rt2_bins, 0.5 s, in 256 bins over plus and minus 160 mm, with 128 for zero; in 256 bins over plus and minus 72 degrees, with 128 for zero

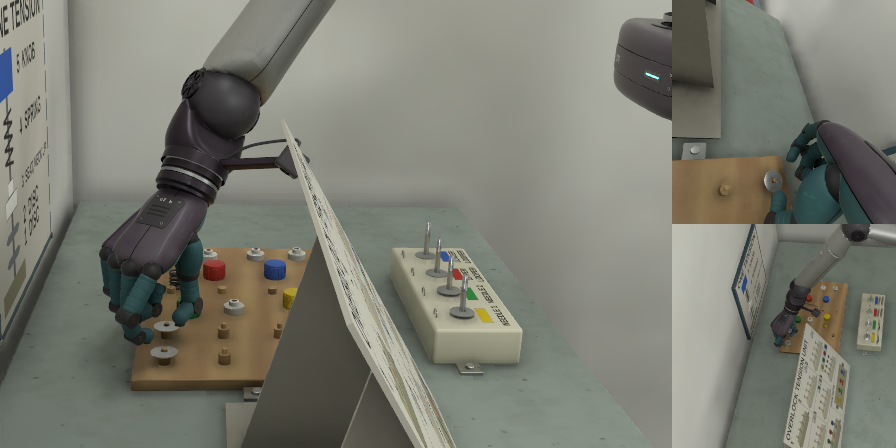R 629 198 27, 0 0 -100, 50 87 0, 21, tips 17 21 106, 17 72 107, 7 44 74, -10 40 66, -22 39 59. Base. Camera 511 1062 423, -4 -95 -30, -100 3 5

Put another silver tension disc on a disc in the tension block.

0 128 128 115 128 128 128 197 128 128 128 128 128 128 128 128 128 128 128 128 128 128 128 128 128 128
